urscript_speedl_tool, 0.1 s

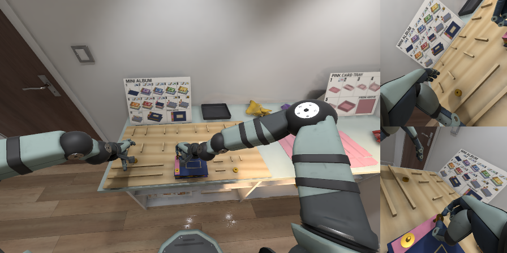R -57 542 333, -37 93 -7, -44 -11 89, 8, tips 14 24 91, 15 51 92, 6 38 53, -9 36 47. L -270 498 307, -1 100 -1, 7 -1 -100, 81, tips 13 25 94, 18 -104 95, 4 -105 96, -11 -105 93. Base. Camera 615, 0 71 71, 100 0 0

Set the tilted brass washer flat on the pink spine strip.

speedl(in_tool([0.005, 0.005, 0.001, 0.25, -0.50, -1.19]), a=5) # right
rq_move(255) # right
set_thumb([0.000, 0.000, 0.000]) # right
set_index([0.000, 0.000, 0.000]) # right
set_middle([0.000, 0.000, 0.000]) # right
set_ring([0.000, 0.000, 0.000]) # right
speedl(in_tool([0.000, 0.000, 0.000, 0.00, 0.00, 0.00]), a=5) # left
rq_move(0) # left
set_thumb([0.000, 0.000, 0.000]) # left
set_index([0.000, 0.000, 0.000]) # left
set_middle([0.000, 0.000, 0.000]) # left
set_ring([0.000, 0.000, 0.000]) # left
set_base([0.000, 0.000, 0.00])
